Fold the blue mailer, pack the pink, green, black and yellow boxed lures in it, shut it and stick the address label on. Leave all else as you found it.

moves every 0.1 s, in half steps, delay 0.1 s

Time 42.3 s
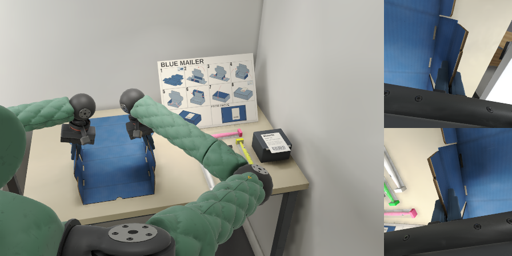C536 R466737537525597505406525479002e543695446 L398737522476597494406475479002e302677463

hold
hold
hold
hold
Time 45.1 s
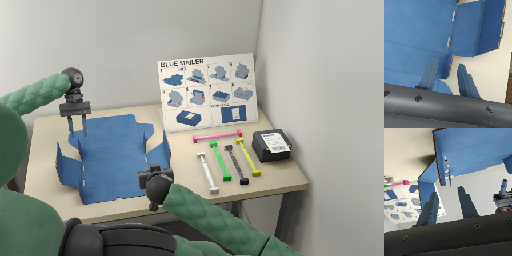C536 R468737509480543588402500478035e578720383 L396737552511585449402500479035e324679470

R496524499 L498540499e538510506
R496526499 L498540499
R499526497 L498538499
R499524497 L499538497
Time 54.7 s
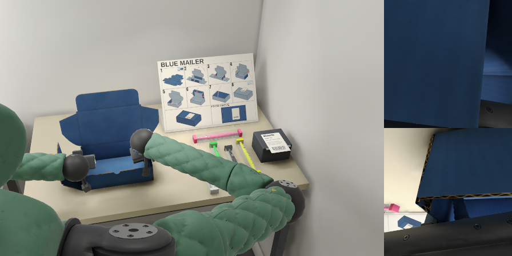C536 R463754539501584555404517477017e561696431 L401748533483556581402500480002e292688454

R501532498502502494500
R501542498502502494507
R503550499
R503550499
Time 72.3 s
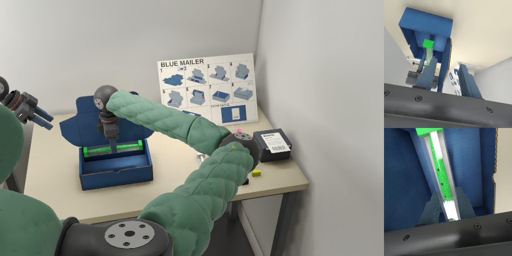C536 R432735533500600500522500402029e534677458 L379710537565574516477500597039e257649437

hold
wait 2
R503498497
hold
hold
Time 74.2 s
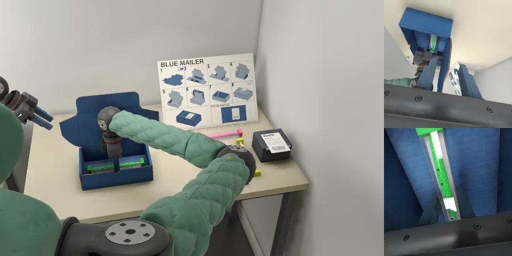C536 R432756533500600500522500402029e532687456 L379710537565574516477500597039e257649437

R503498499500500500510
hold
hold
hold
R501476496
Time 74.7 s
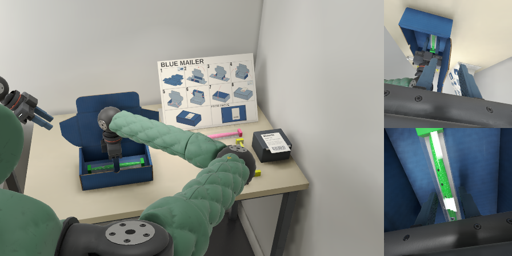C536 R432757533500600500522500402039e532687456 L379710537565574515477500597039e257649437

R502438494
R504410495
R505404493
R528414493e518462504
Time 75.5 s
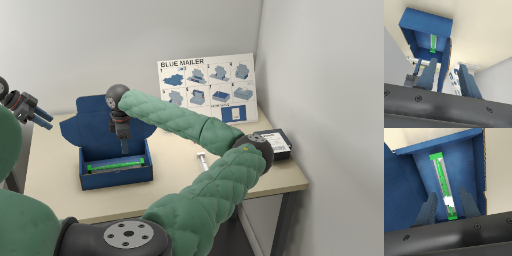C536 R448732532500600500522500402039e550674450 L379710537565574516477500597039e257649437

R625496497
R617494507
R619496524
R611498545500498500500
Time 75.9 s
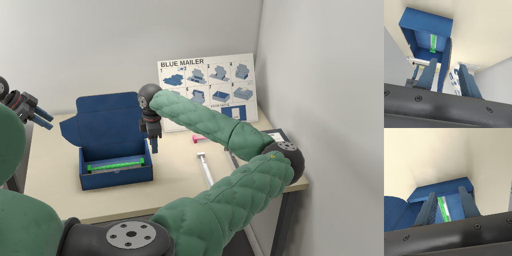C536 R475732533500600500522500402039e564672440 L379710537565574516477500597039e257650436

R602500563
R592500574e483492517
R591500583501498498500e473488526
R587498583
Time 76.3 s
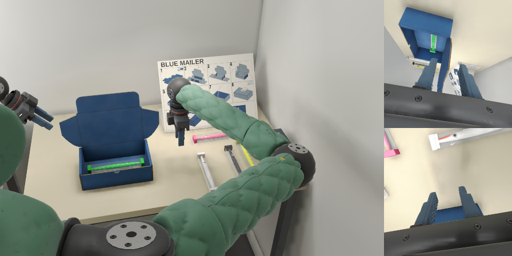C536 R497732547500600499523499403039e564669440 L379710537565574516477500597039e257650437

R586498585502498501500
R584498584502498501500
R588500586
R580498578501498498500
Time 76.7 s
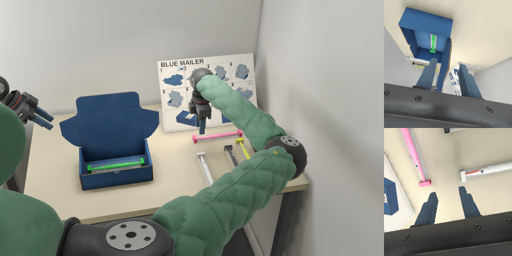C536 R516733566499600499525499403039e557668447 L379710537565574516477500597039e257649437

R569498568
R551496553503498499500
R536496537
R523496519
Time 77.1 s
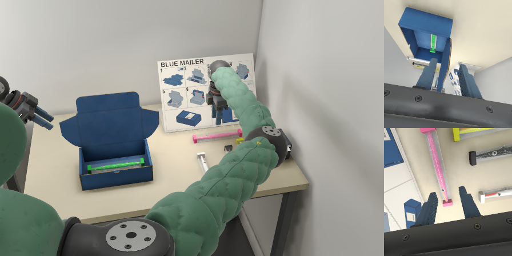C536 R530733580499600499526499403039e547666454 L379710537565574515477500597039e257649436

hold
R501496498
hold
hold
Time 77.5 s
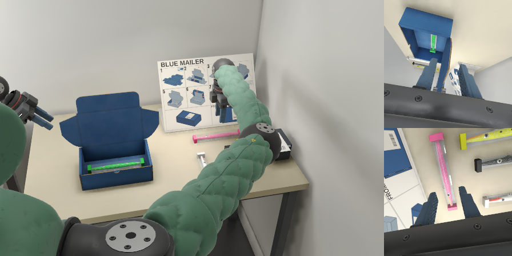C536 R531733582500600500526500403039e546666455 L379710537565574516477500597039e256649436

R497538501501502498513e447514528
R496576505501504498500
R494584504
R496574500500502500500
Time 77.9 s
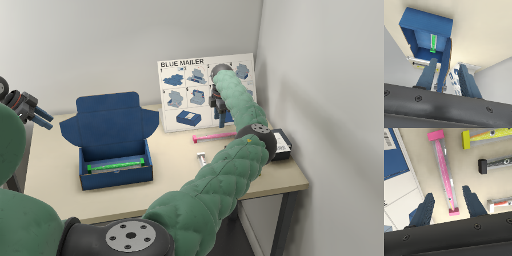C536 R531744583500600500524500403052e540671457 L379710537565574516477500597039e257649436

R499560497
R500550494
R500526494
hold
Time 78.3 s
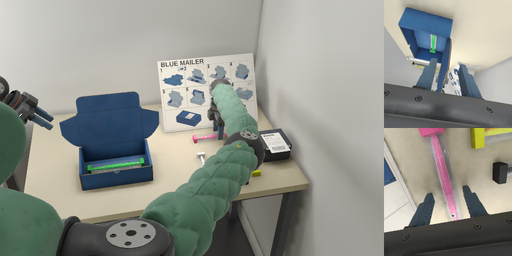C536 R531757583500600499524499403052e536676457 L379710537565574516477500597039e256649436

hold
hold
R501496496500500500475
hold
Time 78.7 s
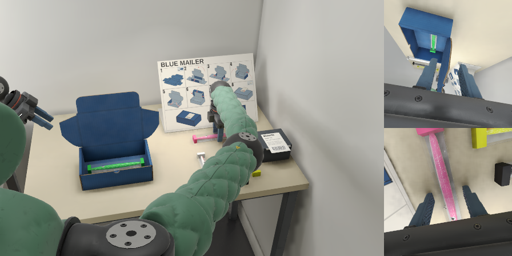C536 R530758583500600500524500403052e536676458 L379710537565574516477500597039e256649436

hold
hold
R500490496502500501497
R500458496502500501496
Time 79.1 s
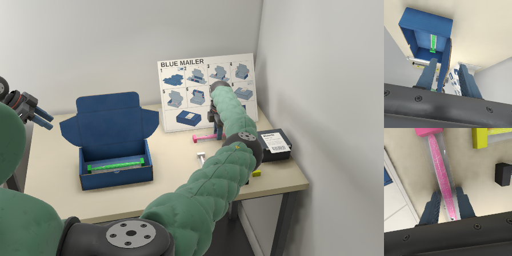C536 R531757583500600500524499403030e536676457 L379710537565574516477500597039e256649436

R500420496e487468517
R498398495e494454517
R493400489
R471424464
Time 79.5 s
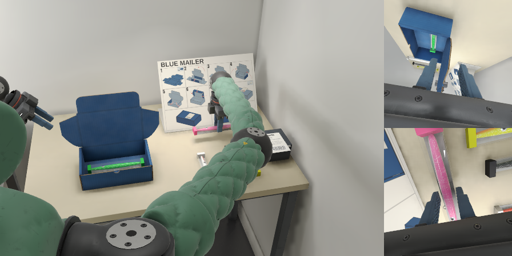C536 R530742583500600500524500403029e544668455 L379710537565574516477500597039e256649436

R447448436
R430472417
R422488410497502501500
R416496403e529514472
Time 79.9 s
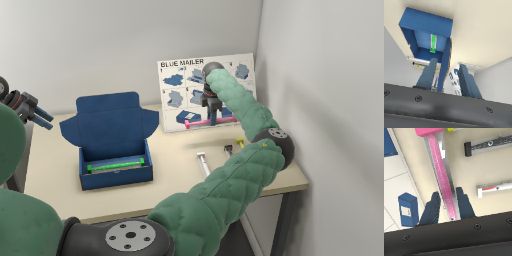C536 R518732569501600501524501403029e558668446 L379710537565574516477500597039e256649436

R416496405e523510477
R415496407
R410498409499502502500
R406500419
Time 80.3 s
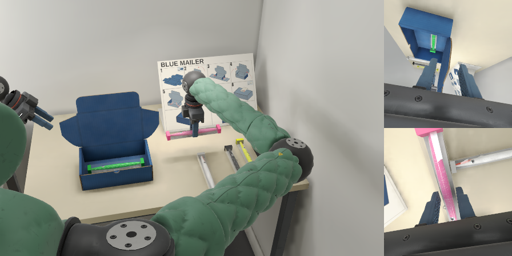C536 R500731549501600501523500403029e566669439 L379710537565574516477500597039e257649437

R398502429
R390504440e465518526
R386504452e453516536
R385504460e442520543
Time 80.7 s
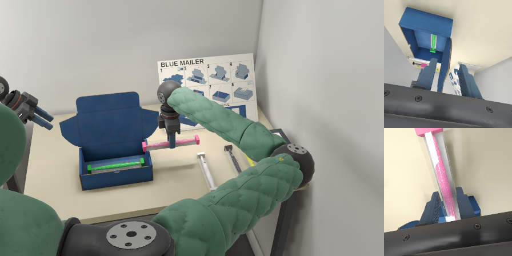C536 R478732535500600501522501402029e562672442 L379710537565574516477500597039e257650437

R384506462e437522543
R382504461
R384502462
R401502468
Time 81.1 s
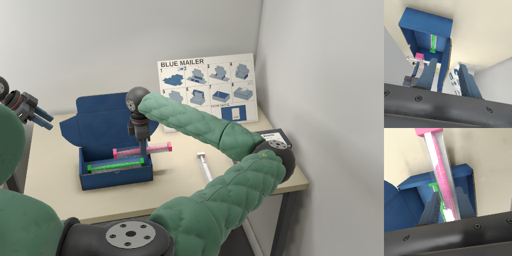C536 R452734527500600500522500402029e550676449 L379710537565574515477500597039e257649437

R416502473
R441502480
R462500486
R484498492
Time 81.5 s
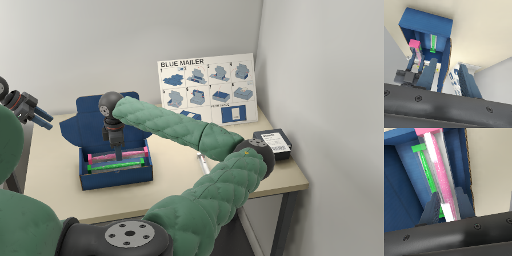C536 R436735523500600500522500402029e542679454 L379710537565574515477500597039e257649437

R498496495
hold
hold
R503534499e486514503
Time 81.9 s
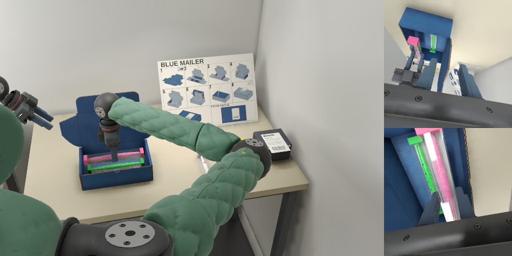C536 R434735522500600500522500402029e541679454 L379710537565574516477500597039e257649437

R503570499e484530498
R505582498e482540496
R505574498e482538496
R503558497
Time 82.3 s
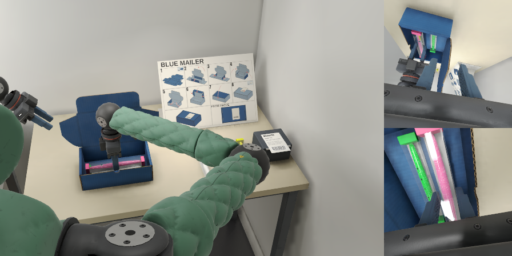C536 R435749522500600500522500402029e540685452 L379710537565574516477500597039e257650437

R501536496
R501516498500500500500
hold
hold
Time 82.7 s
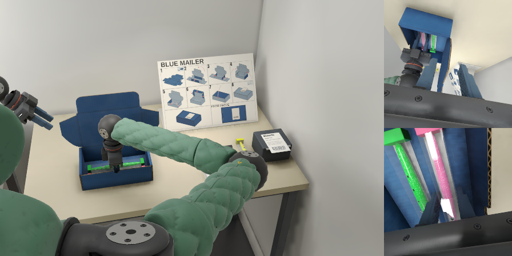C536 R435757522500600500522500402029e539688452 L379710537565574516477500597039e257649437

hold
R503498497500500500510
hold
hold
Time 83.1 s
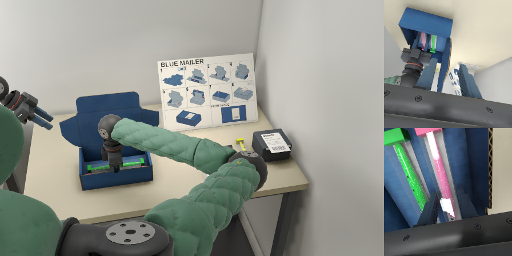C536 R435757522500600500522500402039e540688451 L379710537565574516477500597039e257650437

R501496498
R501474498
R501436498
R503406499
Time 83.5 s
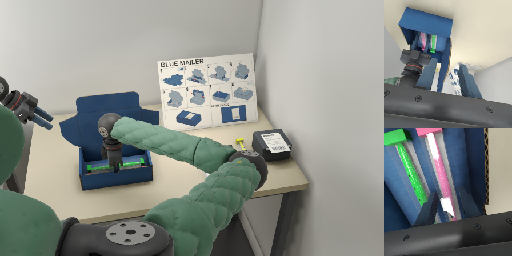C536 R435751522500600500522500402039e540686452 L379710537565574515477500597039e257650437

R507394498500502500500e503456514
R535414502500514500500e518462502
R579444510500532500500e543478482
R616474515499546502500e560492464
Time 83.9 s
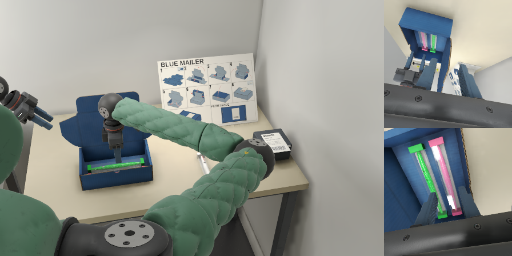C536 R443734523501600500511500401039e547677451 L379710537565574515477500597039e257650437

R629490515499550502500
R630498516500550500500
R628500517500552500500
R628498517500552500500
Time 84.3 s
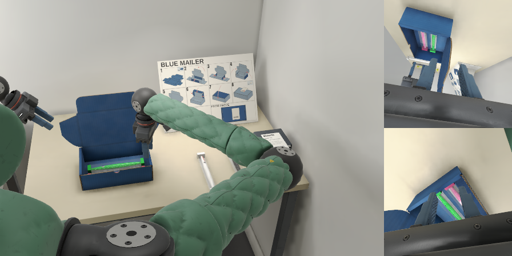C536 R470733527500600500472500404039e563676440 L379710537565574516477500597039e257650437

R628498517501552498500e544492463
R632498517501554498500e542490462
R630498518500552500500e534496466
R628498517500552500500e528498470
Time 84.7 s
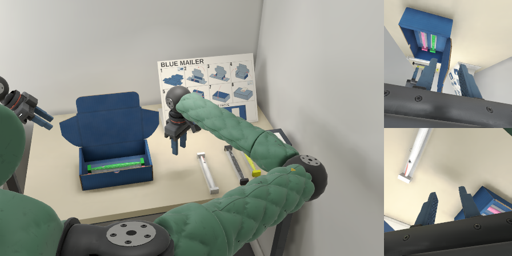C536 R498733532500600500438500422039e574674429 L379710537565574516477500597039e257649437

R630500516500552500500e525496473
R626496516500550500500e522494476
R626496516500552500500e514498484
R616498515501548498500e511496487
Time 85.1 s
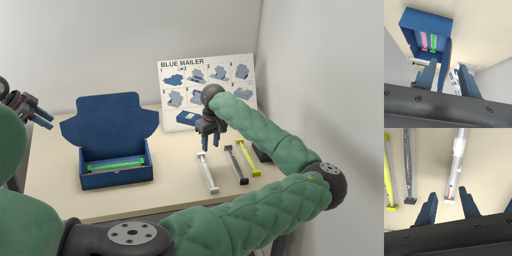C536 R526733536499600500412499452039e582672421 L379710537565574516477500597039e257650437

R602498512501542498500
R581496511501532498500
R557496506500524500500
R531496503500514500500
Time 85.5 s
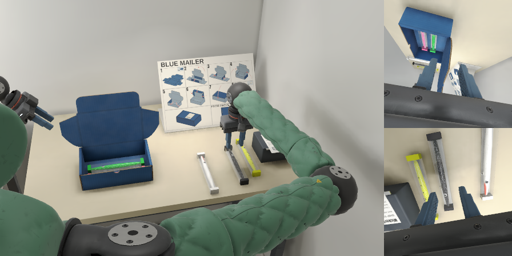C536 R545733538500600500403499476039e585671417 L379710537565574516477500597039e257650437

hold
hold
R497496497
hold
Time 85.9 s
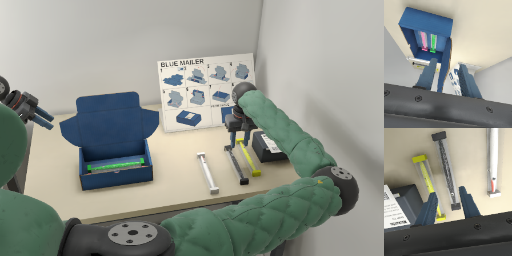C536 R547733538500600500402500478039e585671417 L379710537565574516477500597039e257650437

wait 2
R494496498
hold
R494496498
hold
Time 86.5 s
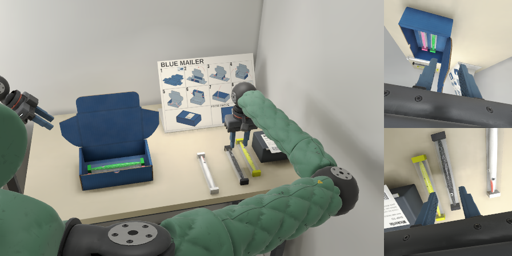C536 R546733538500600500402500478039e585671417 L379710537565574516477500597039e257650437

hold
R499536497500500500513
R499574497
R499582497
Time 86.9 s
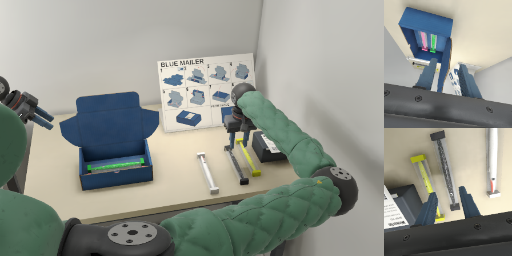C536 R546739538500600499402499478052e584674417 L379710537565574516477500597039e257650437

R501570498
R499562497e477528517
R499548497e479520518
R497526497
